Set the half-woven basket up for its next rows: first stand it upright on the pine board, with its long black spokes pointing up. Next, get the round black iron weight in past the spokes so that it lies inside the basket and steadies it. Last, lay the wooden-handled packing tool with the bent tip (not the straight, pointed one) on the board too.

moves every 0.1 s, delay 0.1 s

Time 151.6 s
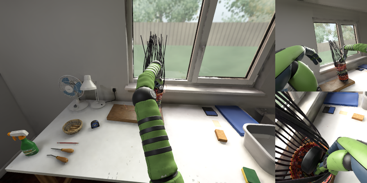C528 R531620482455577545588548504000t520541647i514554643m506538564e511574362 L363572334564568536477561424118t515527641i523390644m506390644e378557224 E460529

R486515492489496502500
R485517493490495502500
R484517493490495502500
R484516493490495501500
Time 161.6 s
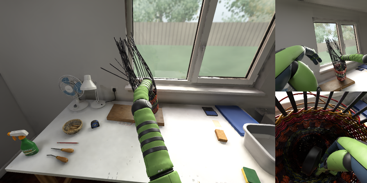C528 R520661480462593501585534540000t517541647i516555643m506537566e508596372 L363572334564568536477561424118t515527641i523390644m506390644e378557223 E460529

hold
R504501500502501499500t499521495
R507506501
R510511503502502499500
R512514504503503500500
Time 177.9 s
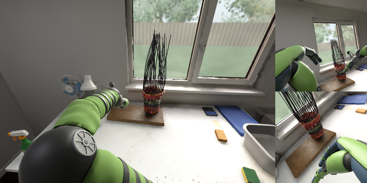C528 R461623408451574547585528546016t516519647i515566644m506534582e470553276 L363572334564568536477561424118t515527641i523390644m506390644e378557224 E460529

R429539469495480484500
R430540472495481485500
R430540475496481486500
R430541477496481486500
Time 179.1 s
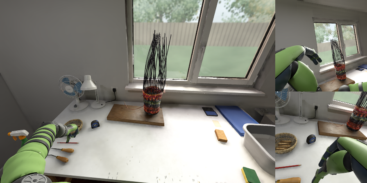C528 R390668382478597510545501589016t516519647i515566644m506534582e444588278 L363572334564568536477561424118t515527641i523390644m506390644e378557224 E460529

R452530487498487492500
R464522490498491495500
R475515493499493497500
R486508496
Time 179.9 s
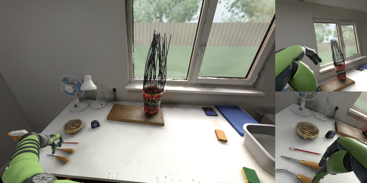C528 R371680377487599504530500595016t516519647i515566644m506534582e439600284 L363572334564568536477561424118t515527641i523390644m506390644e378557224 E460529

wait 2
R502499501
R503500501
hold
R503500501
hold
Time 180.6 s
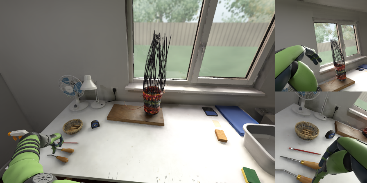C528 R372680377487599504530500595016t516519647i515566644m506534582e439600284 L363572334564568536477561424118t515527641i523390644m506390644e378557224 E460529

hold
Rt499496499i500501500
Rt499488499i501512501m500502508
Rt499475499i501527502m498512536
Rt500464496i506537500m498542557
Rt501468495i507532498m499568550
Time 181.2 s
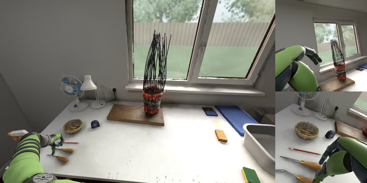C528 R372680377487599504530500595045t515502646i516585646m506539608e439600284 L363572334564568536477561424118t515527641i523390644m506390644e378557224 E460529

Rt500479495m501555523
Rt499487496m503530504
Rt499494498m501515499
Rt499497500m501510499
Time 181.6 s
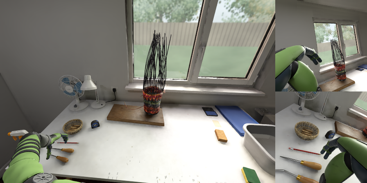C528 R372680377487599504530500595118t516474641i522610644m506602645e439600284 L363572334564568536477561424118t515527641i523390644m506390644e378557224 E460529

Rt500499500
R502501499t500508502i501495500m500493499
R502505499t500513502i501489500m500488500
R502509499t500511503i500489500m500488500
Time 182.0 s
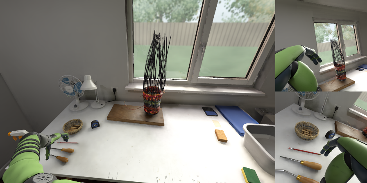C528 R372680377487599504530500595114t515477642i523607644m506606643e439600284 L363572334564568536477561424118t515527641i523390644m506390644e378557224 E460529

R503511499t500509502i500489500m500488500
R503512499t500510500i500488500m500488500
R503512498t500508499i500488500m500488500
R503512498i500488500m500488500
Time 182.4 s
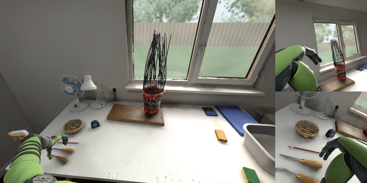C528 R372684377487599504530500595084t515492644i523591644m506590644e439602284 L363572334564568536477561424118t515527641i523390644m506390644e378557224 E460529

R503512499t499504501i500488500m500488500
R503512499500499501500t500506499i500488500m500489500
R503512499t500508499i500495500m500495500
R503512498t500506500i500495500m500497500
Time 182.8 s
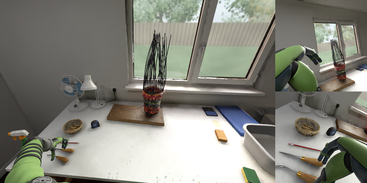C528 R372689377487599504529500596065t515496645i523576644m506575644e438604284 L363572334564568536477561424118t515527641i523390644m506390644e378557224 E460529

R503512499t500509501
R503512499t500502501
R503512499t500512502i499491498m500495499
R503512499t500504500i500500499m501500500
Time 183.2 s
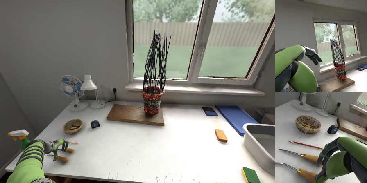C528 R373693376486599504529500596055t515503646i523573644m506573644e438606283 L363572334564568536477561424118t515527641i523390644m506390644e378557224 E460529

R503512499i500502500m500501500
R503512499t500500499
R503512498
R503513498
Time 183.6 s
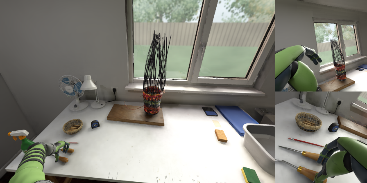C528 R373698376486599504529500596049t515509646i523573644m506573643e437608283 L363572334564568536477561424118t515527641i523390644m506390644e378557224 E460529

R503513499
R502512500t500498500
R502511500
R502510500
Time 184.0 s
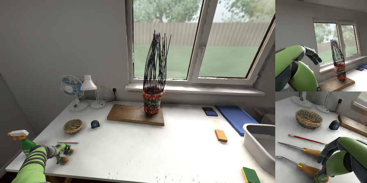C528 R374702376487599504529500596049t515509646i523573644m506573643e437610283 L363572334564568536477561424118t515527641i523390644m506390644e378557224 E460529

R502511500
R502511501
R502511501
R502508502
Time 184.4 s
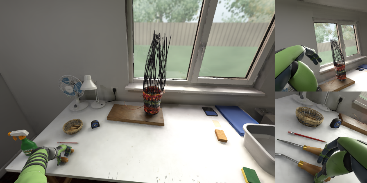C528 R374706376486599504529500596050t515508646i523573644m506573643e436613284 L363572334564568536477561424118t515527641i523390644m506390644e378557224 E460529

R502504501500499500500
hold
hold
Rt500505500i500496500m500495500
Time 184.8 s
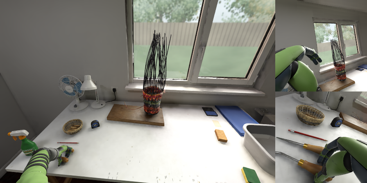C528 R374708376487599504528500596050t515508646i523573644m506573643e436614284 L363572334564568536477561424118t515527641i523390644m506390644e378557224 E460529

R501499500
Rt500505500i500495500m500495500
Rt499505500i500496500m500495500
Rt499505500i500496500m500495500
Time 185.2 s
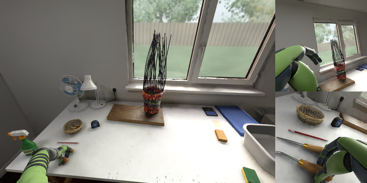C528 R374708376487599504528500596039t515513646i523568644m506568643e436614284 L363572334564568536477561424118t515527641i523390644m506390644e378557224 E460529

Rt500505500i500496500m500495500
Rt500505500i500496500m500495500
Rt500501500i500496500m501500500
Ri500501500m500499500
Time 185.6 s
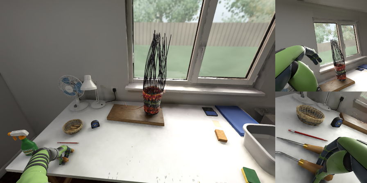C528 R374708376487599504528500596030t515518647i523564644m506563644e436614284 L363572334564568536477561424118t515527641i523390644m506390644e378557224 E460529

Rt500513501i499494498m500496498
Rt501528499i498486494m500491496
Rt502540496i497478491m500487494
Rt503537496
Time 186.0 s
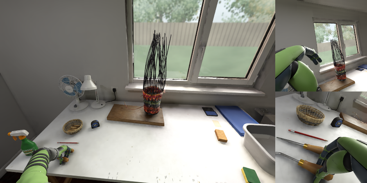C528 R374708376487599504528500596026t514522647i523563643m506564644e436614284 L363572334564568536477561424118t515527641i523390644m506390644e378557224 E460529

Rt503536496i497477491m499484494
hold
Rt504535496
hold
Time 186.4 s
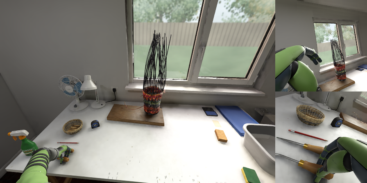C528 R374708376487599504528500596024t514524647i522563643m506564644e436614284 L363572335564568536477561424118t515527641i523390644m506390644e378557224 E460529

hold
R503492501
R504482502
R506465504
R508452506
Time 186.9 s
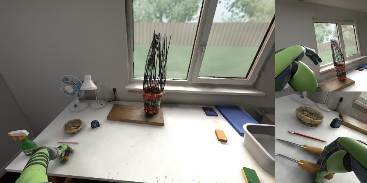C528 R375703377487599504528500596024t514524647i522563644m506564645e437610284 L363572334564568536477561424118t515527641i523390644m506390644e378557224 E460529

R512445508e508466499
R515444511e509466501
R519450516e510469504
R525457522
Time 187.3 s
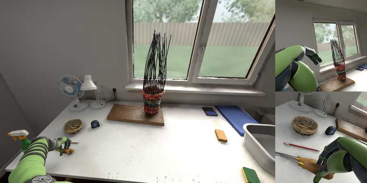C528 R379685380486599504528500596024t514524647i522563644m506564645e440598284 L363572334564568536477561424118t515527641i523390644m506390644e378557224 E460529

R536469534500499500500
R546478544500498500500
R555488553500498500500t505535496m500484493
R560494558500497500500
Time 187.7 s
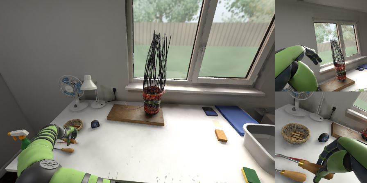C528 R392677394486599504527500596024t514524647i522563644m506564645e444588291 L363572334564568536477561424118t515527641i523390644m506390644e378557224 E460529

R563497560500497500500
R563498561500497500500
R564498561500497500500
R563498561
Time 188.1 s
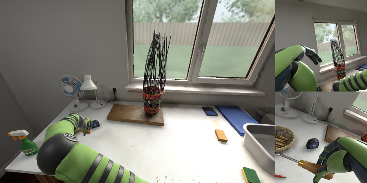C528 R412676414487599503523500597024t514524647i522563644m506564645e452580308 L363572334564568536477561424118t515527641i523390644m506390644e378557224 E460529

R564498562500497500500
R563498561
R564498562501497500500
R563498561501497501500
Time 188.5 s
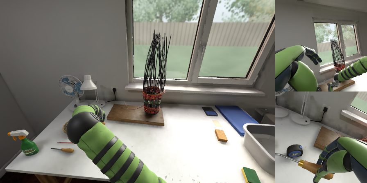C528 R433676435487599502520500598024t514524647i522563644m506564645e463576327 L363572334564568536477561424118t515527641i523390644m506390644e378557223 E460529

R563498561501497501500
R563497561500497501500
R563497561
R564497561500498500500
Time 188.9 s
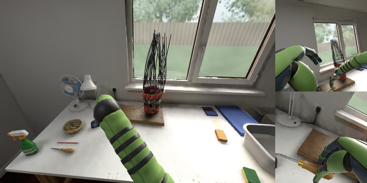C528 R454676456487599502517500599024t514524647i522563644m506564645e479577346 L363572334564568536477561424118t515527641i523390644m506390644e378557223 E460529

R563498561501497500500
R561499559
R553504552501498501500
R544510543
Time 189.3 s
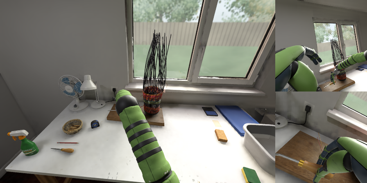C528 R474676476487599502514500599024t514524647i522563644m506564645e496585362 L363572334564568536477561424118t515527641i523390644m506390644e378557223 E460529

R532520532500499501500t506535496m499483492
R523528526
R517534521
R514537517
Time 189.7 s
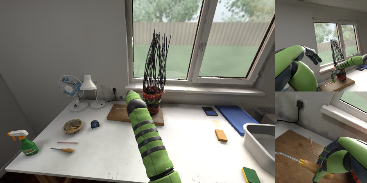C528 R483684487486599501513501599024t517524647i522563644m506563644e503597371 L363572334564568536477561424118t515527641i523390644m506390644e378557223 E460529

R510533512
R507526508t502535496i498477491m500485493
R503518504
R502514501501500500500
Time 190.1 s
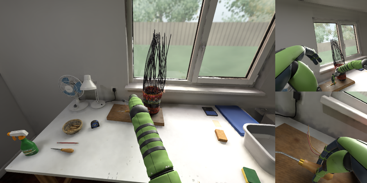C528 R485695491486599501513501599024t516524647i523563644m506563644e506607375 L363572334564568536477561424118t515527641i523390644m506390644e378557223 E460529

R501512499
R500510499
R500506499
hold
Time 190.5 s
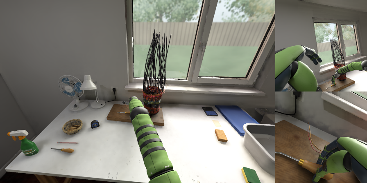C528 R485698491486599502513500599024t516524647i523563644m506563644e506610375 L363572334564568536477561424118t515527641i523390644m506390644e378557223 E460529

hold
R501503498
R501504498
hold
R501505498t501526498i498483494m500488495
Rt500509500i499494498m500496498
Rt500499500i500501500m500501500
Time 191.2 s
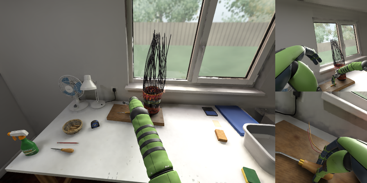C528 R485698491486599502513499599024t516524647i523563644m506563644e506610376 L363572334564568536477561424118t515527641i523390644m506390644e378557224 E460529

Rt500499500i500501500m500501500
Rt500499500i500502500m500502500
R501504498t500499500i500502500m500503500
Rt500494500i500506500m500506500
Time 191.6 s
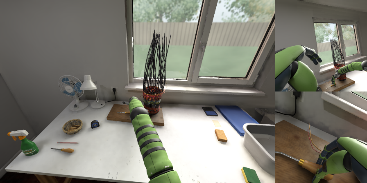C528 R485698491486599502513499599029t516521647i523565644m506565644e506610376 L363572334564568536477561424118t515527641i523390644m506390644e378557224 E460529

R501504498t500485499i500510500m500512500
Rt499482498i500508500m500513500
Rt499484498i500503500m500510500
Rt499489498m500506501
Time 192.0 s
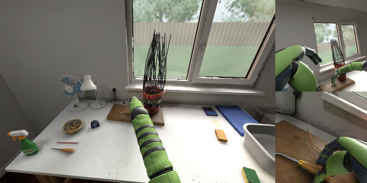C528 R485699491486599502513500599053t516507646i523575644m506576643e506611376 L363572334564568536477561424118t515527641i523390644m506390644e378557223 E460529

Rt499497499m500502501
Rt500506501i499496499m500500501
Rt500520503i499489497m500496500
Rt501533503i498482495m500491499
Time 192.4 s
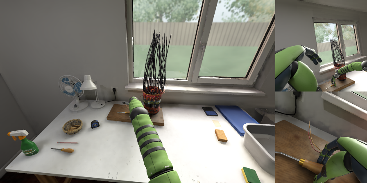C528 R485699491486599502513499599055t515504645i523572643m506577643e506610376 L363572334564568536477561424118t515527641i523390644m506390644e378557223 E460529

Rt501533502i499485496m500489498
R501502498t500492498i501511502m500502501
R502497499t500483497i501515503m500506502
R502488499t500480496i501516503
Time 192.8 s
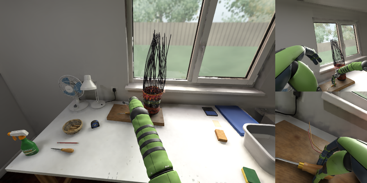C528 R485698491486599502513500599036t515518648i523567642m506571643e506610376 L363572334564568536477561424118t515527641i523390644m506390644e378557224 E460529

R501472498t500487497i500505501
R500458497t500496499i500499500
R499452495t500501500
R497453491t500503500i500498500
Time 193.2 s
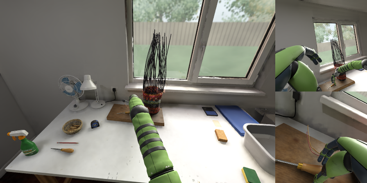C528 R485690491486599502513500599056t515504646i523576644m506574644e506603374 L363572334564568536477561424118t515527641i523390644m506390644e378557223 E460529

R494454483e491462484
R490455474e487454478
R485456462
R481458453t499499500
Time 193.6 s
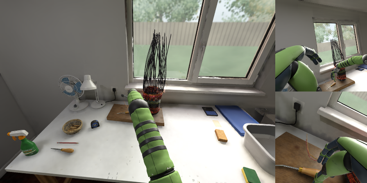C528 R483675485486599502513500599051t516508646i523575644m506574644e503587366 L363572334564568536477561424118t515527641i523390644m506390644e378557223 E460529

R479460447
R479461445
R480464447
R481467452
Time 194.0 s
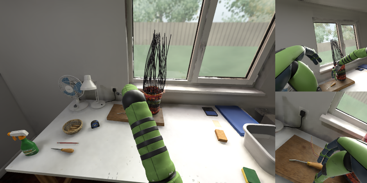C528 R476661468486599503513499599052t515507646i523575644m506574644e498568352 L363572334564568535477561424118t515527641i523390644m506390644e378557223 E460529

R485474462
R489481473
R495489484
hold
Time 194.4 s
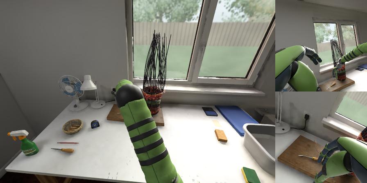C528 R471653456486599502513499599052t515507646i523575644m506574644e495560342 L363572334564568536477561424118t515527641i523390644m506390644e378557224 E460529

hold
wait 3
R500499499
R499499499
hold
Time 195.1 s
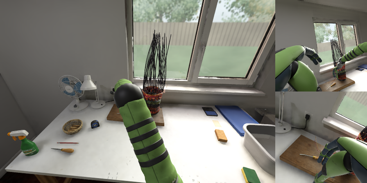C528 R471652455486599502513500599052t515507646i523575644m506574644e495559342 L363572334564568536477561424118t515527641i523390644m506390644e378557223 E460529

hold
hold
hold
hold
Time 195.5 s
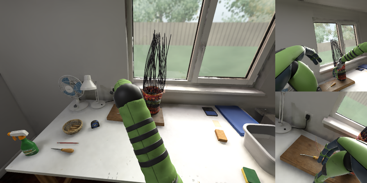C528 R470652455486599502513500599052t515507646i523575644m506574644e495560342 L363572334564568536477561424118t515527641i523390644m506390644e378557223 E460529

hold
hold
hold
hold
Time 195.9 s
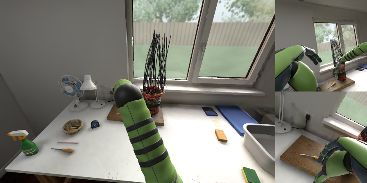C528 R470652455486599502513500599052t515507646i523575644m506574644e495560342 L363572334564568536477561424118t515527641i523390644m506390644e378557223 E460529

hold
hold
hold
hold
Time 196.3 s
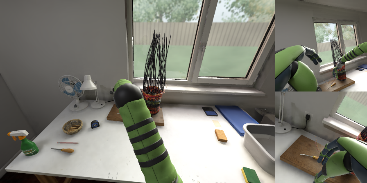C528 R470652455486599502513500599052t515507646i523575644m506574644e495560342 L363572334564568536477561424118t515527641i523390644m506390644e378557223 E460529

done
